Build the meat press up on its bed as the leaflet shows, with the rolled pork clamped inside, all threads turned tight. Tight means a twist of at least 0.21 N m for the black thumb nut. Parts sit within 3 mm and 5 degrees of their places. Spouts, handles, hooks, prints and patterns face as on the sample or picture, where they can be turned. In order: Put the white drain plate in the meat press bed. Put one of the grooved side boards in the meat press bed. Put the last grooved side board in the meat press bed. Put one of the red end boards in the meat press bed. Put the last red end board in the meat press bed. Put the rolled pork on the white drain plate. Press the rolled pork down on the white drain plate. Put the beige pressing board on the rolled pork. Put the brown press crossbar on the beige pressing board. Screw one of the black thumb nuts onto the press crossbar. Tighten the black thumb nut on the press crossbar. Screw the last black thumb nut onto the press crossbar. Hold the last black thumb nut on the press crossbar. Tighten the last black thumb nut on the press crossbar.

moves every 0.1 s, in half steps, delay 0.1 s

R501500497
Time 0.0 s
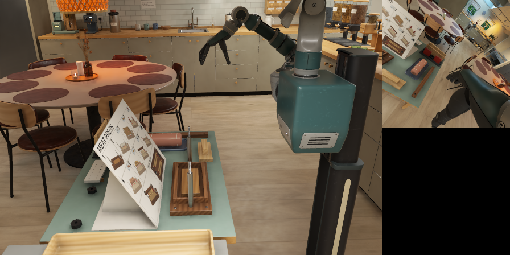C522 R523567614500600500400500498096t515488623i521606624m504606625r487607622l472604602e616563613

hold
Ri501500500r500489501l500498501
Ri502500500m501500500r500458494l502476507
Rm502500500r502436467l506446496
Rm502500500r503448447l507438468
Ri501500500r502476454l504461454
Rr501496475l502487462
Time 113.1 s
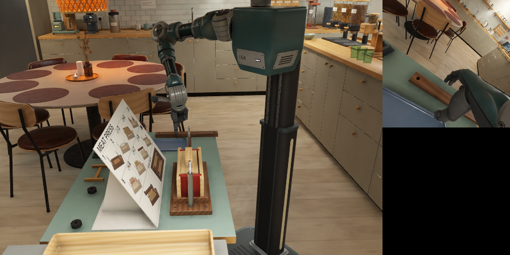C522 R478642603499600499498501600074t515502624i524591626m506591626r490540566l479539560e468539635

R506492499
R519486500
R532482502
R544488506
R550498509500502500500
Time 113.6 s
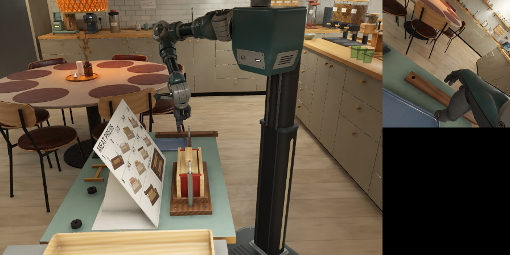C522 R483639603499600499498501600074t515502624i524591626m506591626r490540566l479539560e469539636

R542510511
R527516509
R512514504
hold
R502502499
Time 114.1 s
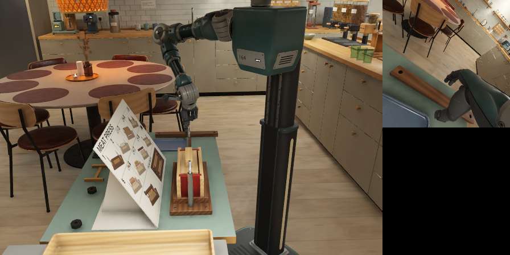C522 R490641605499600499499501600074t515502624i524591626m506591626r490540566l479539560e469541636

hold
hold
hold
R504508500t500506500i500495500m500495500
R503518498t500512500i500490500m500489500
R503528498t500512500i500489500m500488500
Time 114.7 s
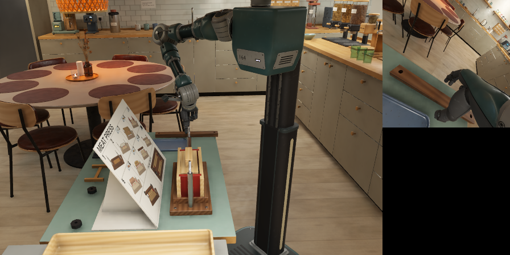C522 R490642605499600499499501600074t515502624i524591626m506591626r490540566l479539560e469542635

R502530499t500511500i500489500m500488500
R502524499t500510500i500488500m500487500
R502514499t500510500i500488500m500487500
R502506499t500509500i500487500m500487500
Rt500510500i500487500m500487500
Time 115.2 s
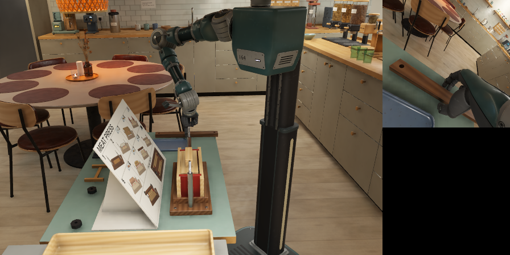C522 R490649605500600499499501600036t515520624i524572626m506570626r490540566l479539560e467546631

Rt500510500i500491500m500500499
Rt501503499i499498499m500497498
Rt501510497i499497498m500495497r500501498l500501498
Rt502516495i498493497m500491497r500500497l501500497
Rt502518495i499491497m500491497l501501497
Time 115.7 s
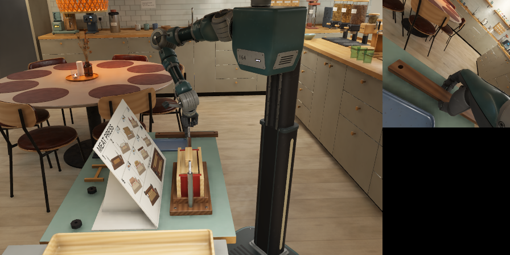C522 R490649605500600499499501600027t515523625i524565626m506565625r490540566l478539559e467546631

Rt502519495i499490497m500490497r500500497l501501497
Rr500500497
Rl500500498
Rt501518495r500500497l500500498
hold
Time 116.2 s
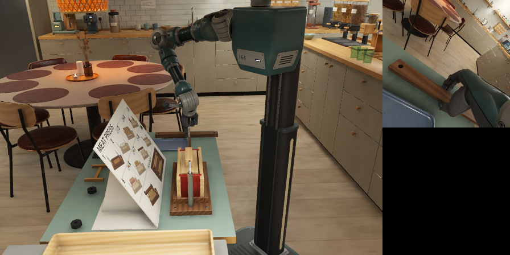C522 R490649605500600499499501600025t515524624i524564625m507564626r490540561l479540555e467546631

R502494499r500501497l500501498
R502484499
R503470501500500500500
R503450501r499501498l500501498
R503432498
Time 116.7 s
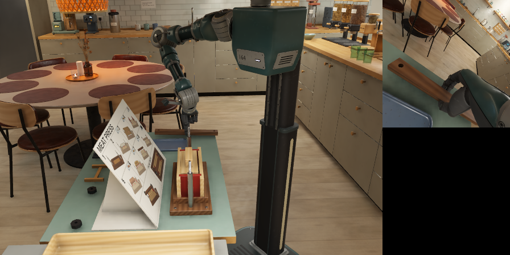C522 R490644605500600499499501600025t515524624i524564625m507564626r490541558l479541552e468544633

R505420492500502500500
R505418485500506500500r500502499
R504424465500514500500
R504434439500524500500
R505444410500534500500
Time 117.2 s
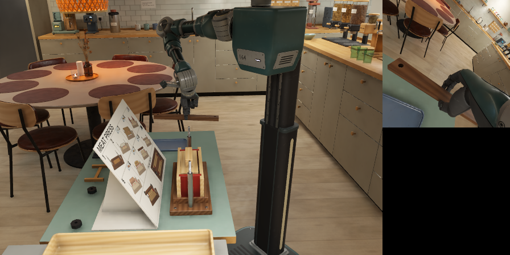C522 R491624600500600499506501600025t515524624i525564625m507564626r490543556l478542551e473535641

R506450393500544500500
R507454383500548500500
R508456380500548500500e445504407
R508456380500548500500e452498412
R508456380500550500500e463498415
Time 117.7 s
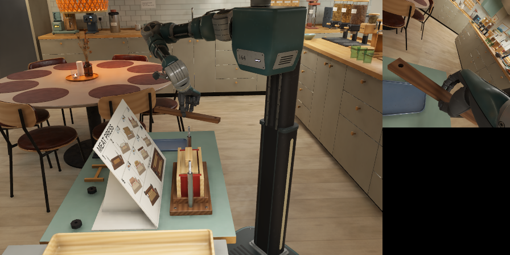C522 R492610571500600500545500589025t515524624i525564625m507564626r490543556l478542551e458538620

R510458380499550498500e471496419
R509460379497550499500
R508464377498550501500
R508468377498550501500
R509474374498552501500e489498426
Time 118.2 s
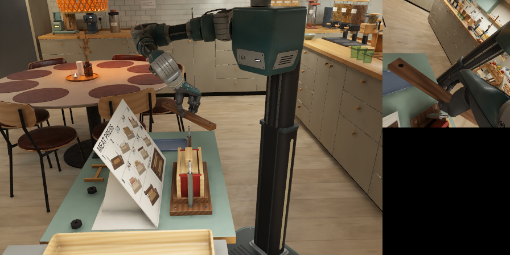C522 R494599539500600500580500560025t515524624i525564625m507564626r490543556l478542551e450538597

R509478374497552499500e494496426
R509480374497552499500e498498428
R507484378498550501500e502502431
R506492393498544501500e504504439
R506504411498536501500e505506452
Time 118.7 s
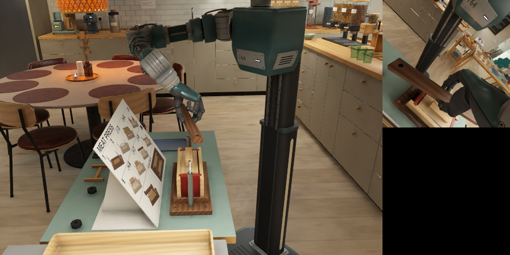C522 R497594507500600501598499519025t515524624i525564625m507564626r490543556l478542551e449537576

R503522441498524501500
R502536468498514501500
R500538488
R500532496
R502520499
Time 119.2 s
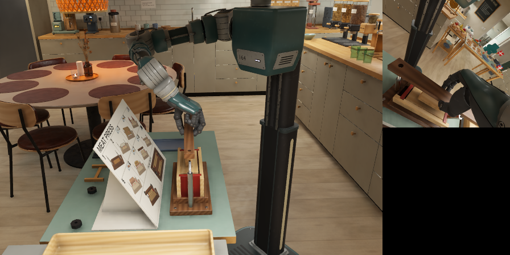C522 R497600496501600500600499503025t515524624i525564625m507564626r490543556l478542551e450541568

R504510500
hold
hold
hold
R502500499497502499500
R502502499
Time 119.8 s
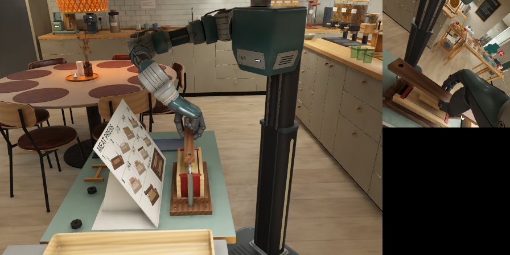C522 R497602496501600500600499504025t515524624i525564625m507564626r490543556l478542551e451542568

R503504501494500499500
R504506500494500499500
R504506500496500498500t502518496i498492498m499490496
R502506499
R502506499
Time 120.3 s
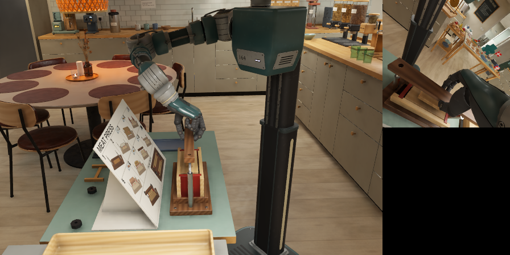C522 R497604495502600496600498503025t515524624i524564625m507564626r490543556l478542551e451544570

R504506500
R504506500
hold
hold
hold
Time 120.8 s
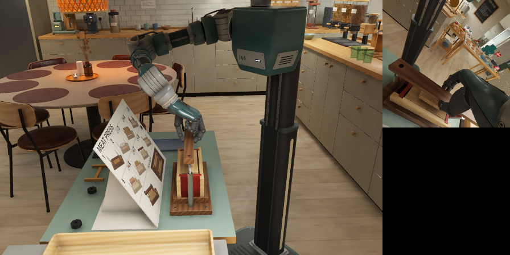C522 R497605495502600496600498503025t515524624i524564626m506564626r490543556l478542551e451545570

hold
R503496501
R503490501
R503486501
R503490498
R503494498
hold
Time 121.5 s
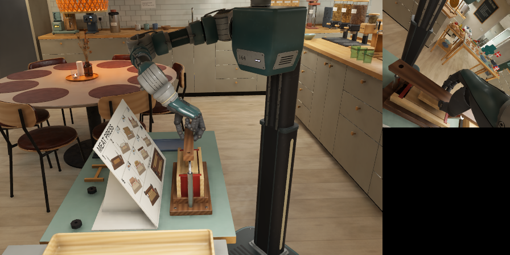C522 R497603495502600496600498503025t515524624i524564626m506564626r490543556l478542551e451544570

hold
hold
R502498499503500501500
hold
R504500500506498501500e500492488
R504502500506498501500
